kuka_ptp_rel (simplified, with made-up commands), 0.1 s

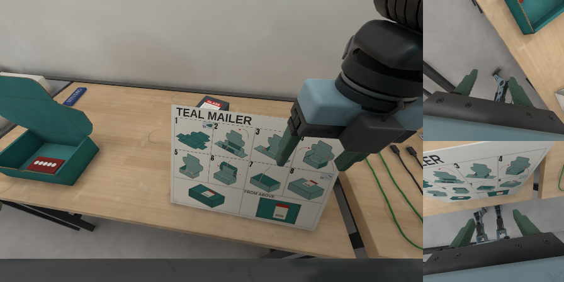R joints 141 44 -84 130 -60 96 -86, 329 -157 1102, 0 0 -100, -9 -100 0, 83. L joints 130 107 -94 131 -87 100 -126, 282 482 972, 0 0 -100, 50 -87 0, 68. Torso joints 415. Base. Head 0 50. Camera 186 0 1317, 64 0 -77, 0 -100 0

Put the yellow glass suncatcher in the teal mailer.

SET_base({forward 1.3, left -12.7, turn_left 0.16})
